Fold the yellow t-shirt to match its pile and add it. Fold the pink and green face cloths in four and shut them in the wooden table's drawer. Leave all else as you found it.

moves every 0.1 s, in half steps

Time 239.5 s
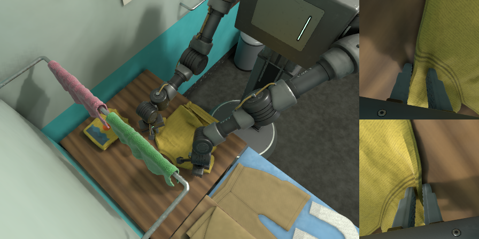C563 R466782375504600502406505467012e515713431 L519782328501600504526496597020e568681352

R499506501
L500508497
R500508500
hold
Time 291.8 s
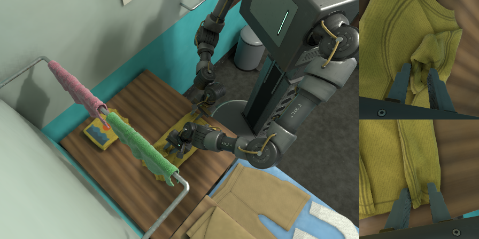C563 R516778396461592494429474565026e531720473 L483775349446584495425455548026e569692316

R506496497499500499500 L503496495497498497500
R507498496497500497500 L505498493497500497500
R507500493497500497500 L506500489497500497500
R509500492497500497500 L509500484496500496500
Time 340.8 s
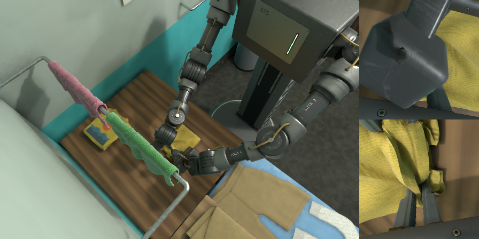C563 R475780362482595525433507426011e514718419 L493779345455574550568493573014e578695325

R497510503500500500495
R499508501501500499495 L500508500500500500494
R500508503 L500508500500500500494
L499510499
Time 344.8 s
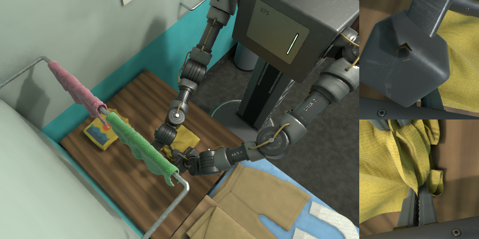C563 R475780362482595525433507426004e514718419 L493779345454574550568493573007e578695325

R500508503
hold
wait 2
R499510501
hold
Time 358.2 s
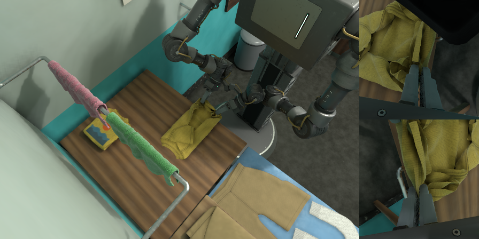C563 R528781419454574450450433445004e494696436 L546780401425565488550567554005e630724356

hold
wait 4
R500500500501500499530e500506508 L500502500501500499529
R500502500
R501502501 L501502501
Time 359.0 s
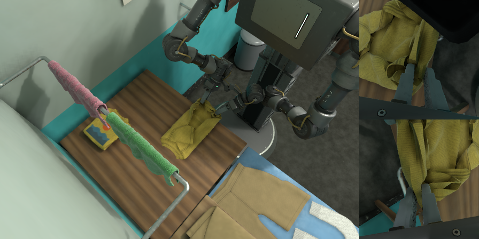C563 R528781419455575451450433445017e494697437 L546781401425566488550567555023e630724356

R501502501500502500500 L503502503501500499500
R501502501501502499500e499508511 L503502503
R501500501e499508511 L504500502501500499500e496498496
R503500503e501506510 L505500503
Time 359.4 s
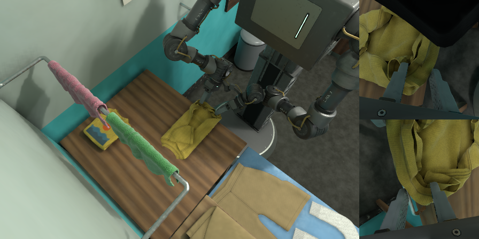C563 R528782419455575452449434445034e494698439 L546781402426566489551566555034e629724355

R504500504501500499500e501506507 L504500504501500499500
R505502506504500496500e498502507 L507502507504500496500
R508502509507500493500e494500508 L509502510507500493500
R512502513507500493500 L514502512507500493500
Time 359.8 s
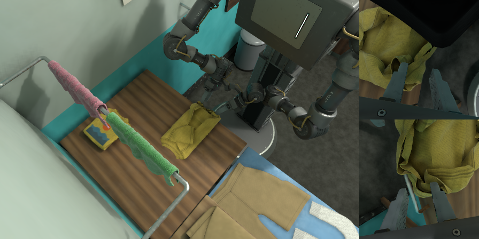C563 R530782420458578455447438442034e493698441 L548781404428569492553562558034e630723355

R516500518507500493500 L516502515507500493500
R519500521507500493500 L520502519509500492500
R519500521507500493500 L520500519509500492500
R512500513 L514500512
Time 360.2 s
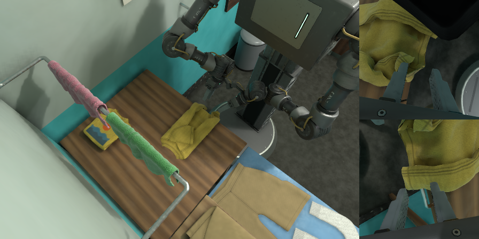C563 R533782425461583459444444439034e492700445 L552781407432573496556556561034e632724355

L504500504
R501500499500500497500
hold
R500500500500500500500
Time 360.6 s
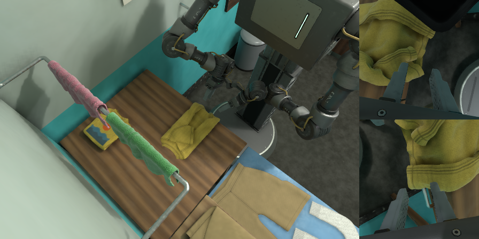C563 R534782425462583459443444439034e492700445 L552782407432573496556556561034e632724355

hold
hold
hold
hold
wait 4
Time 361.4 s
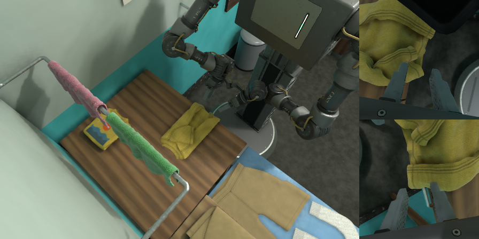C563 R534782425462583459443444439034e492700445 L552782408432573496556556561034e632724355

Le478494488
Le450486475
Le436480471
Le432476475
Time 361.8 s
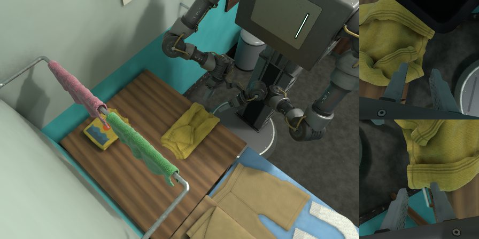C563 R534782425462583459443444439034e492700445 L552782408432573496556556561034e624721351

Le429474478
Le429472483
L501500501e430472488
Le430470493
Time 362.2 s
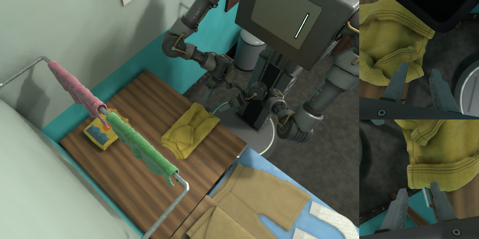C563 R534782425462583459443444439034e492700445 L552782408432573496556556561034e609716348

R500496500501500499500 L500494500501500499500e440470490
R500482500506500495500 L500482497505500493500e466474480
R496470498509500492500 L500472494506498489500
R493466495509500492500 L498466491506498489500
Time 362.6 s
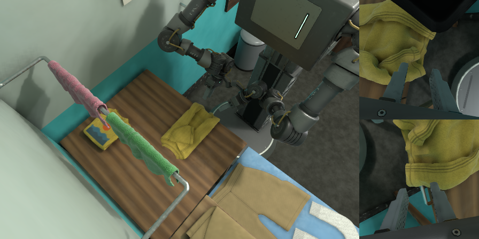C563 R533778424465586463441449437034e488700453 L552777407436577497558551564034e601710344

R493468493509500492500 L495468488506500489500
R491470490509500492500 L494470487508500490500
R488472487506498492500 L491472484508498490500
R483472481505498493500 L487472479505498490500
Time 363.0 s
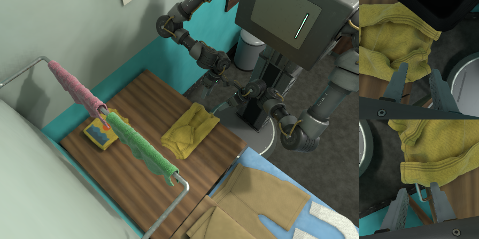C563 R530772422471590468439457434034e487703476 L550771404442581501561543566034e608709335

R479472473503498495500e560540621 L483474472503498492500
R476474473502500496500e589546617 L480478469503500495500
R473474467502500496500e617554594 L478482469502500496500
R471476464e650560565 L474482465500500494500
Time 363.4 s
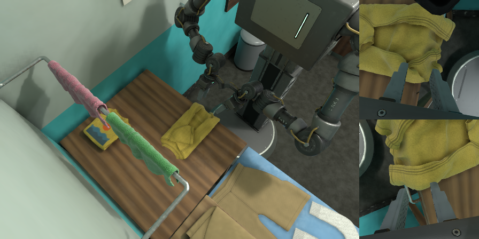C563 R525768417474592471437461432034e508714501 L546766397445584501562540567034e623714335

R465478461503500497500e660560523 L470482460502498493500
R460480458503500497500e657552480 L467484454502498493500
R457482455503500497500 L463484450502498493500
R454484452504500496500 L459486445503498492500e492528580
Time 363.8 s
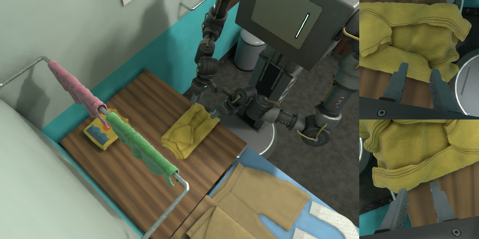C563 R516764408477594474437465431034e542725499 L539763388450587502564535569034e632722349

R453486451506500492500 L458488444505498490500e463522587
R455488449506500489500 L458490444505498488500
R455490444509500489500 L459494443506498486500
R455490441509500489500 L456494442506500486500
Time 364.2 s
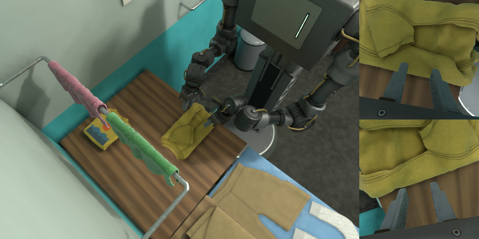C563 R506762398485597479434475429034e555728475 L530762376458590506565526571034e620725365

R453492442508500490500 L452492446506500489500e408460448
R455494447508500490500 L453492448505500488500e421438380
R456494448509500489500 L461496441506498486500e431430379
R457496447509500489500 L461498441508498485500e435430407
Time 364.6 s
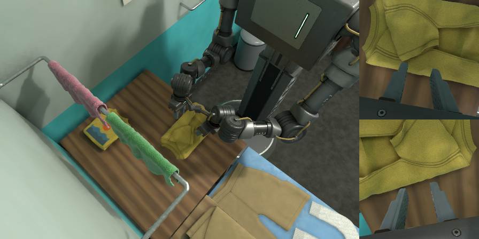C563 R496761387493599485433484428034e547726456 L520761365466594511567516573034e603714349

R456498451510500491500 L460498447508500488500e440434430
R456498454509500492500 L459496451508500488500e444432440
R458498457510500491500 L462500451508500488500e445430450
R461498457510500491500 L462498451508500488500e442428463
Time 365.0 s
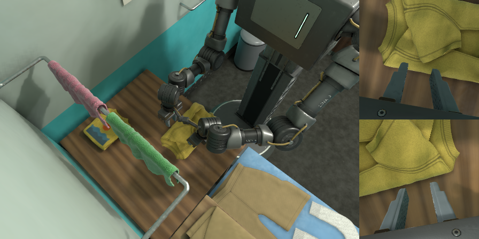C563 R487761378500600493432495427034e535720442 L512761354475596516568505573034e591700336

R460498455510500491500 L463498453508500488500e439430480
R461500457509500492500 L464498454508500488500
R464500460509500492500 L464500460508500488500
R466498466509500492500 L468500464506500489500
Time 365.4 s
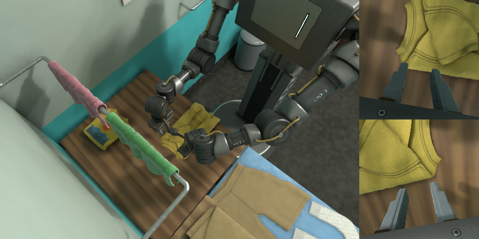C563 R479761369507600500432505427034e523711431 L504760345484596522568495573034e576684335

R478498479 L483500478
L496500490
R503498500500500500500
hold
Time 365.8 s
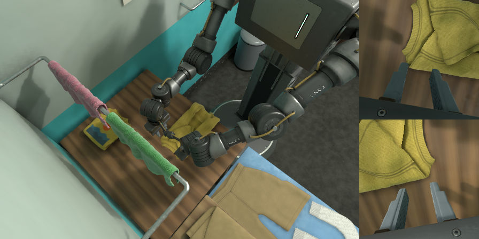C563 R477761367509600502432507427034e519707427 L502760343485596522568493573034e570678337

hold
hold
hold
R500504500 L500504500
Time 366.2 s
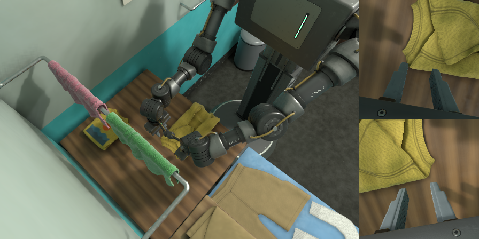C563 R477761367509600502432507427034e519707427 L502760343485596522568493573034e570678337

R501518501e500518500 L503516500e500518500
R500534500e501536501 L500534500e500536500
R499546501e501546501 L500548500e500544500
R499546499e500542500 L497546500e497542503
